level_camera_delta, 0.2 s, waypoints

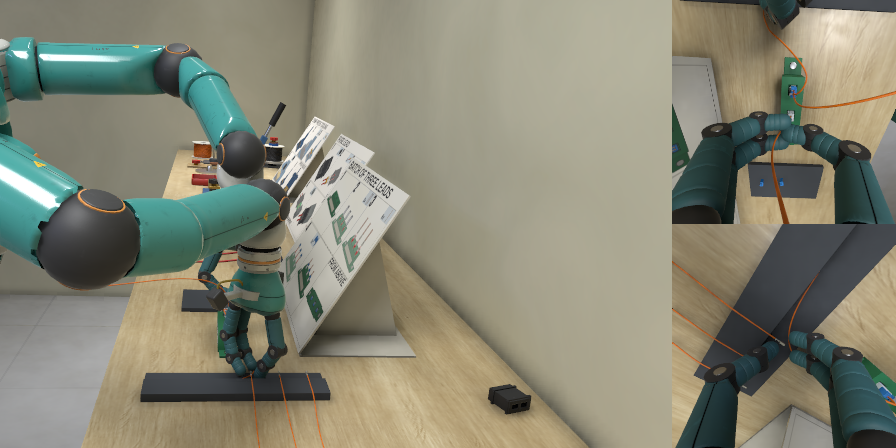R -81 415 877, 1 100 0, -78 0 62, 10, tips 0 -14 146, 12 13 147, -12 13 146. L -131 367 1008, 1 100 1, -98 1 -18, 0, tips 0 6 130, 12 -1 131, -12 -2 131. Base. Camera 435, 2 22 98, 100 -9 0

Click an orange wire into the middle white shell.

R500500500t500500500i500500499 L500509500t500485489i500512492m500511492 B500500500
